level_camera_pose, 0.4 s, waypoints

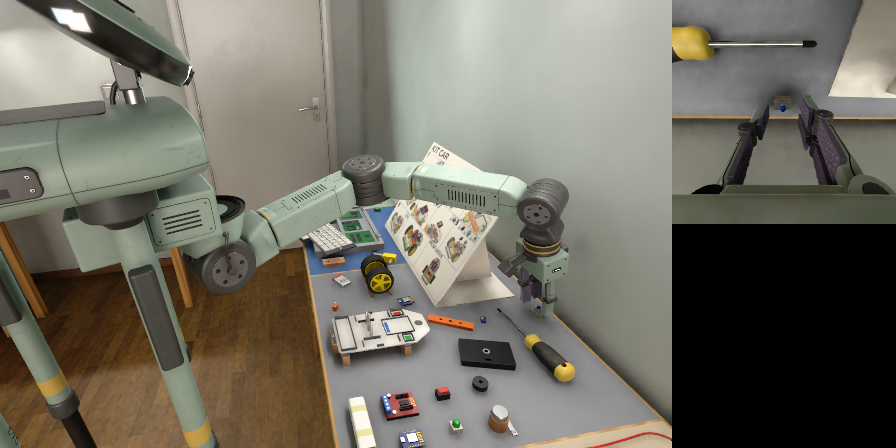R 403 515 641, 22 97 13, -23 -8 97, 38. Base. Camera 555, -2 44 90, 100 5 0
R601629410522597513477492597038 B500500500

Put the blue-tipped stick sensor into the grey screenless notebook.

R601633410522597513478492597038
